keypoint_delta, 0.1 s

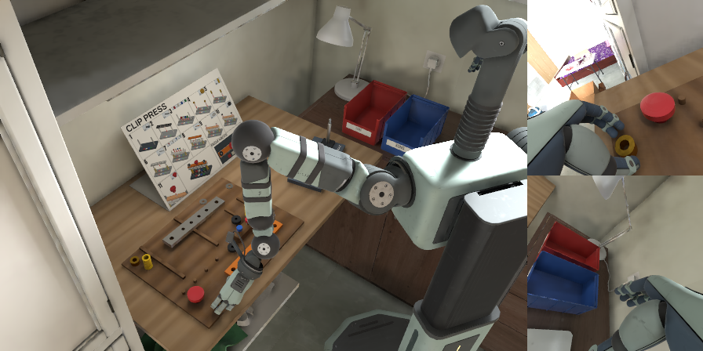R 671 774 1260, 0 100 0, -30 0 95, 81, tips 13 -10 103, 18 89 104, 3 90 105, -11 90 102. L -115 1061 658, -37 91 17, 40 0 91, 35, tips 12 -16 104, 20 -63 105, 6 -63 105, -8 -34 56. Base. Camera 1091, 0 69 73, 100 0 0

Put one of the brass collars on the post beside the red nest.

R500500500 L500505500498501496502501504t500500500i500500500m500501500r500500500 B500500500
